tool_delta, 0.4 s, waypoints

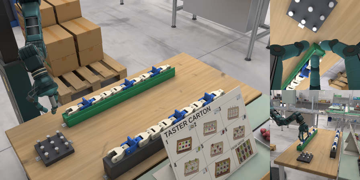R -378 734 883, 0 100 0, -65 0 76, 26, tips 0 -21 152, 18 11 153, -18 10 153. Base. Camera 921, -2 59 81, 100 4 0

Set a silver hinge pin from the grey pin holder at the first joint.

R500500603500500500501t500500500i499500500m500500499 B500500500
